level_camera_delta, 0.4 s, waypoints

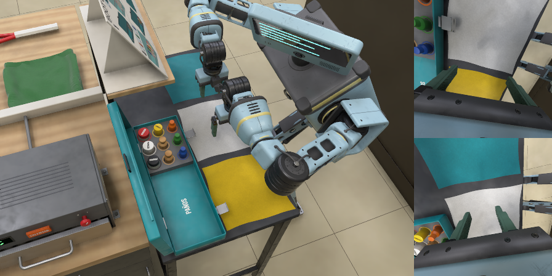R 67 1178 1004, 0 100 0, 93 0 37, 54. L 133 1155 822, 0 100 0, 93 0 36, 110. Base. Camera 1278, 4 83 56, 100 -5 0

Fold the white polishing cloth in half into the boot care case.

R500526502500501500497 L501534501500501500488 B500500500
